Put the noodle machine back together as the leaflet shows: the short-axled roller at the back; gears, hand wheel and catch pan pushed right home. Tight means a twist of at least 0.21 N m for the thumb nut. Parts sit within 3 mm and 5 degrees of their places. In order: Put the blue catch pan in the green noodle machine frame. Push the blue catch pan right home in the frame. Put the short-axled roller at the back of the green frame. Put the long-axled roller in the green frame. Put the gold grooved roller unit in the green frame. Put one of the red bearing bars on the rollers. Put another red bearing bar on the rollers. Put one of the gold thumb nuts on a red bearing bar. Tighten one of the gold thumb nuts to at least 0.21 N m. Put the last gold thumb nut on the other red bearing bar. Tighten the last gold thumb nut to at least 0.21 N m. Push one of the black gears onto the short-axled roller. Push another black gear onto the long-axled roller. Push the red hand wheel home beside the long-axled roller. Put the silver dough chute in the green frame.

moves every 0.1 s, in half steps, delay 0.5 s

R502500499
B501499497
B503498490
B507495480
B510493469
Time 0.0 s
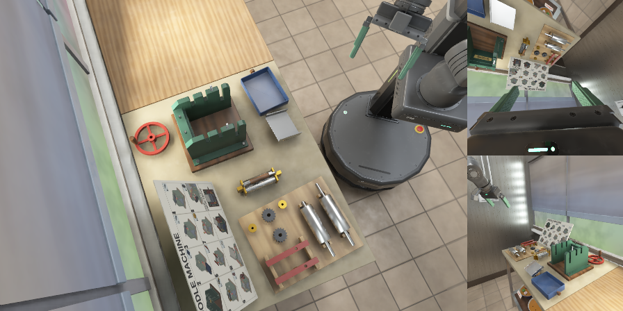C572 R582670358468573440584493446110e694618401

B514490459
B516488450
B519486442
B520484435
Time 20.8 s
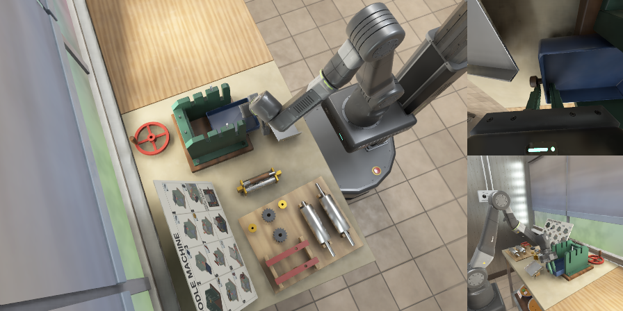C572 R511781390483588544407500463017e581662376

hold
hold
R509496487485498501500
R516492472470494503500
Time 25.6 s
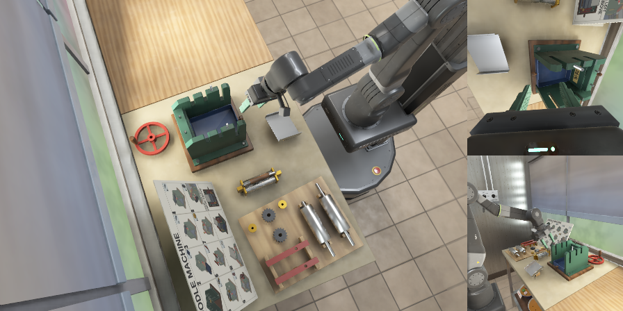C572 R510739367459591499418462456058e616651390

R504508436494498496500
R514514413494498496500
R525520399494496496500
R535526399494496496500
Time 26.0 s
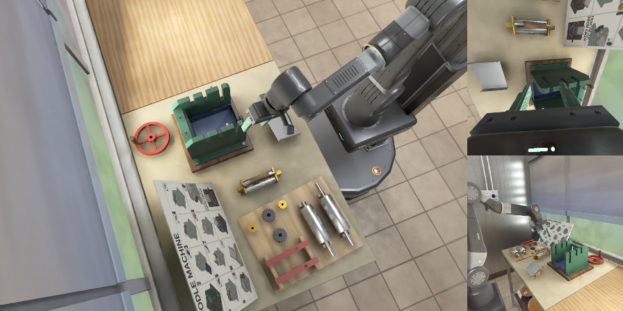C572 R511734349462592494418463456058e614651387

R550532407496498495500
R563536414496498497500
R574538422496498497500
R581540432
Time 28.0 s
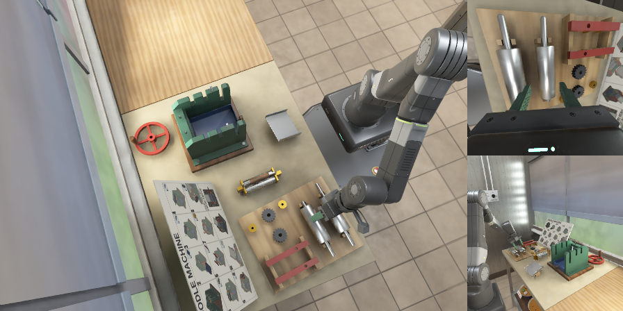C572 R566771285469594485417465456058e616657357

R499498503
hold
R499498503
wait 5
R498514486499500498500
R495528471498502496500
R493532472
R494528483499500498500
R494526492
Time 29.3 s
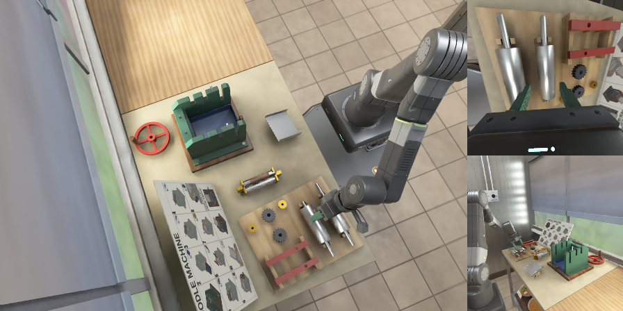C572 R566771285469594485417466456058e616658357

R491526495
R493520499
R496514500
R498506501
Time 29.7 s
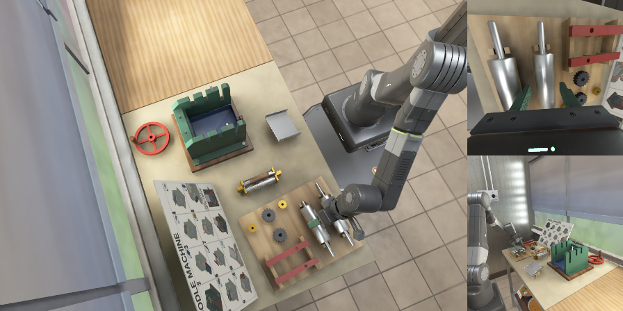C572 R565776281470594485416467457058e614660351

hold
hold
R499498503500500500460
R501498502500500500460
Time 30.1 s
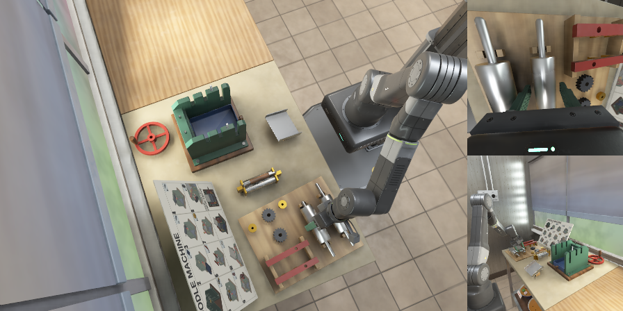C572 R564782279471594485416467456058e612663346

R501500502500500500460
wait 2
R499498503500500500460
R499498503500500500490
R499498503500500500490
R499498503500500500490
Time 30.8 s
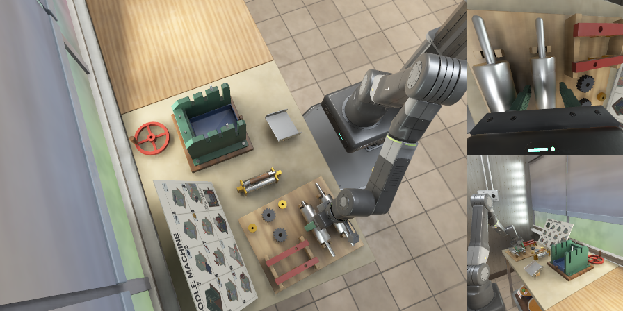C572 R563783279471594485416467456058e612663346

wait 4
R499468503
R495436504
R485410510498500501500
R473400518498502501500
R463396525498504501500
R456394528
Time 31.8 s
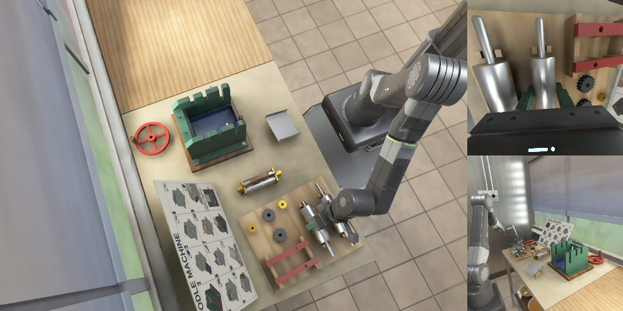C572 R563783279471594485416467456043e612663345

R449398533499502503500
R444404540499504503500
R435416549
R428428557
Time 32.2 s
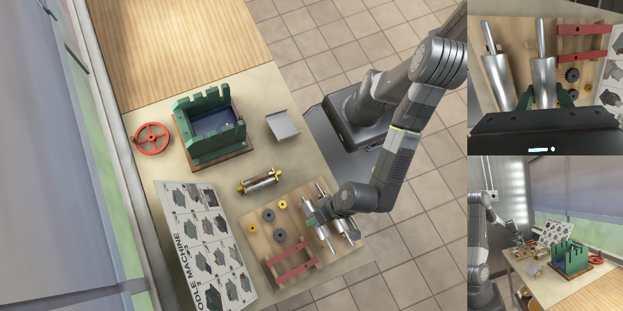C572 R561770280471595485416468456043e613659355

R423440566498502501500
R422448569
R423460571501502502500
R428468566501502502500
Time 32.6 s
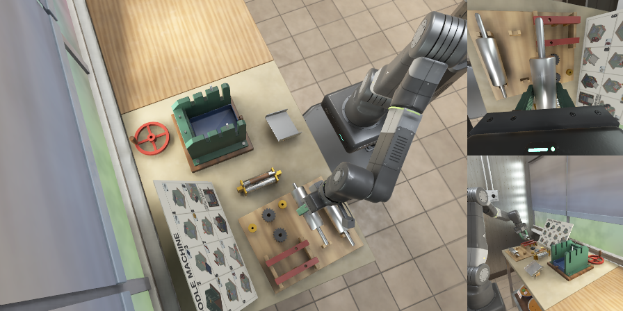C572 R549747288470594485415467459043e613655367

R443476552
R461484539
R466488534
R459486540501502502500
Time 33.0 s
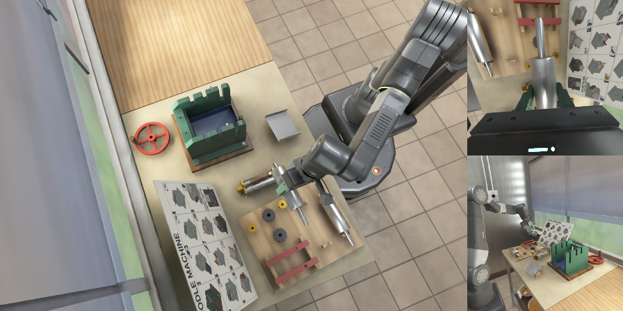C572 R533735301470594485415467460043e611653374

R444484554
R429484570
R421484576498502501500
R420486579
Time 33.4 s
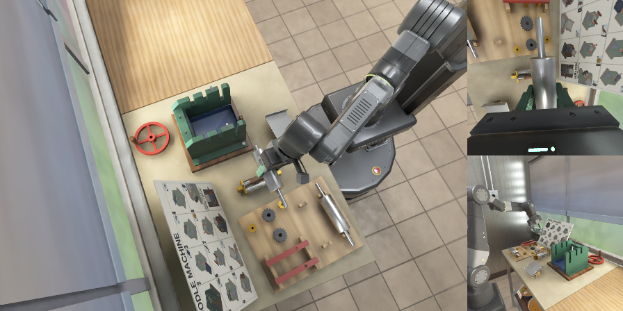C572 R520731312470594485414467461043e608653376

R420490579501502502500
R421494580
R421500580501502502500
R423506579499504503500
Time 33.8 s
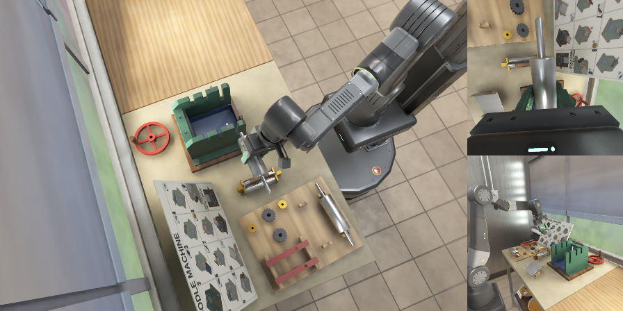C572 R510729321470594486414467461043e604654376

R425514579
R428520577500504500500
R439528567500504500500
R454532551
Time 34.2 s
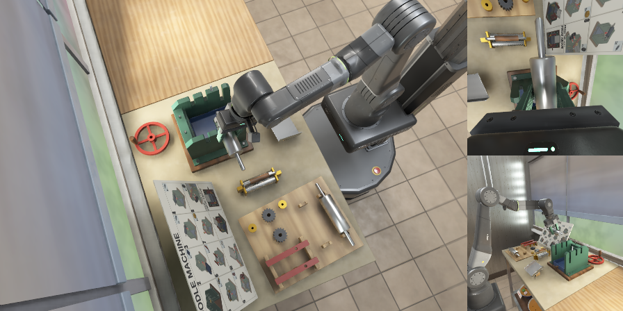C572 R490728339469594486414466462043e594656377

R477528527
R495520509
R504508500
hold
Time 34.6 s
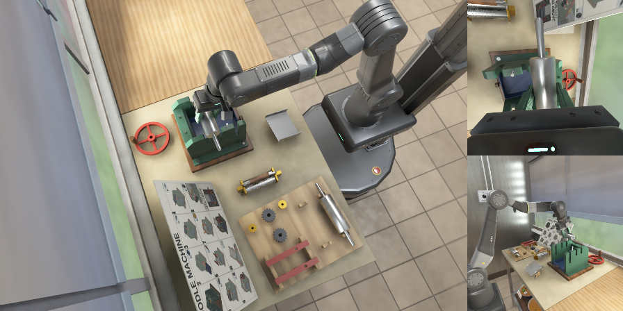C572 R473732356469594487413466464043e581661379

R504492498
hold
hold
hold
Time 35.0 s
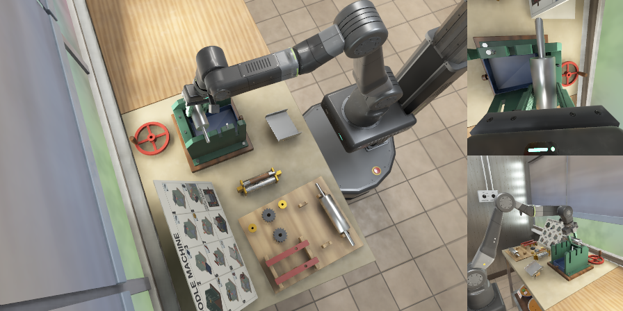C572 R466740363469594487413466465043e575664380

R504492498
R505492497
hold
hold
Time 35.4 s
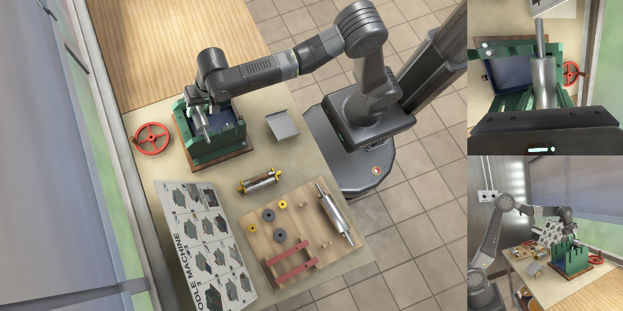C572 R466740363469594487413466465043e575664380

hold
hold
hold
hold
R503496501501502502500
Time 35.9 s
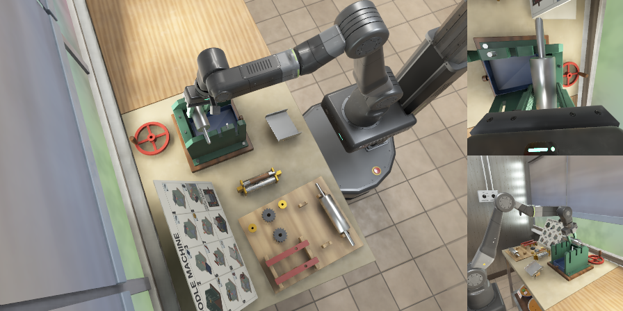C572 R466740363469594487413466465043e575664380

R502500499
R504504498
R504504500501500502500
R503504501
R502502499
R503504501
R503504501
R503504501
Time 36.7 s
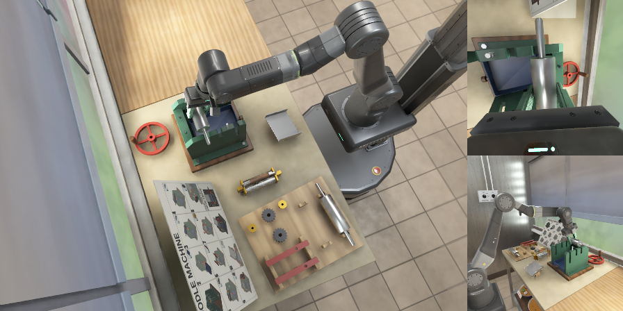C572 R466741363468594488413466466043e575664380

R503504501
R503504501
R503504501
R504504500
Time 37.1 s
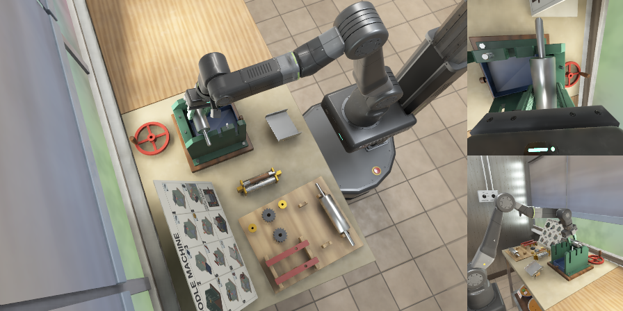C572 R466744363467594488413465466043e575664379

R504504500
R502504499
R502506499
R503506501
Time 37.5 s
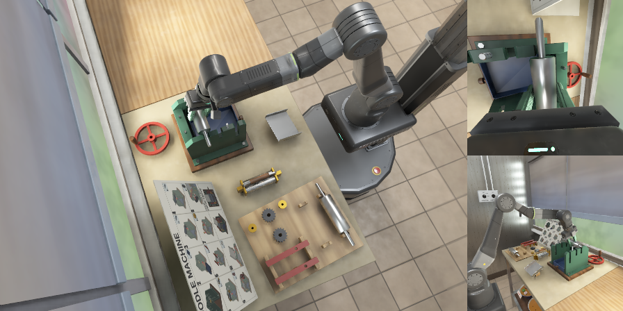C572 R466746363467594488413465466043e574665379

R503504501
R503504501
R502504499
R502504499
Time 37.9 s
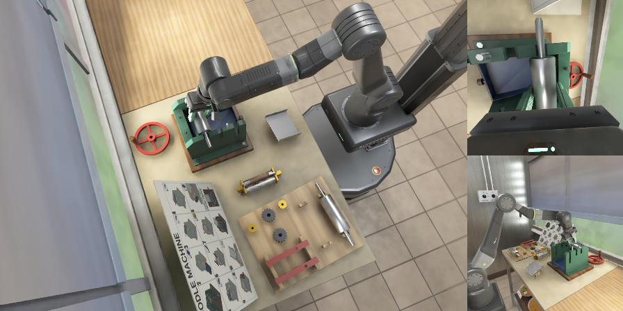C572 R466748363467594488413465465043e573665379

R502504499
R503504501
R501504502
R501504502
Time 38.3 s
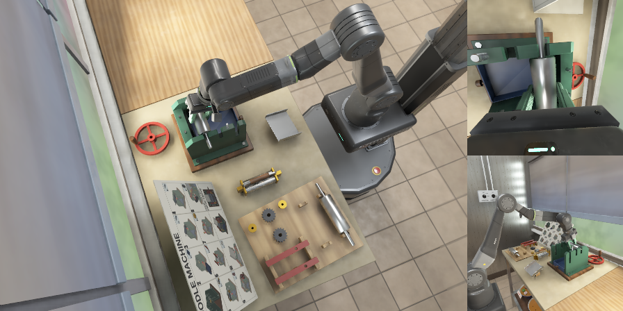C572 R466751363468594488413465465043e573665379

R502504499
R502506499
R502506499
R503504501
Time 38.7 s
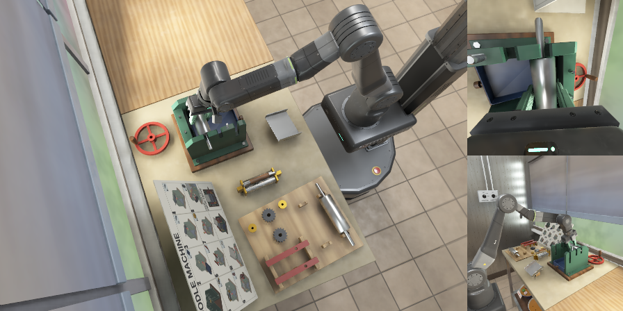C572 R466753363468594488413465465043e572666379

R503504501
R503506501500502500500
R503494501500500500500
hold
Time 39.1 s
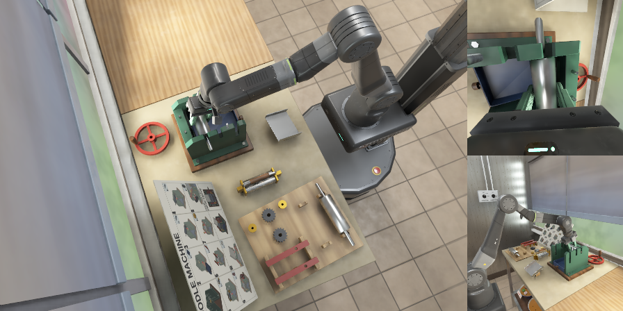C572 R466756363468594488413465465043e571666379

hold
hold
hold
hold
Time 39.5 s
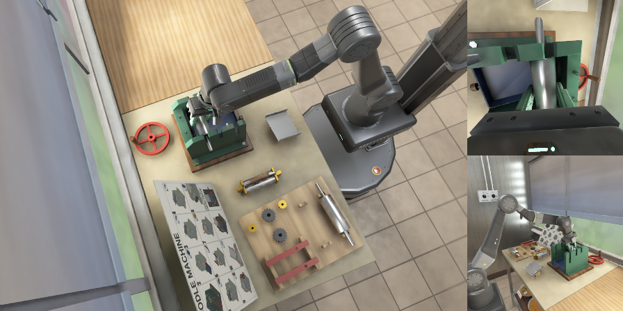C572 R466757363467594488413465465043e571666378

R502498499500500500510
R502498499500502500508
hold
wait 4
R501500502
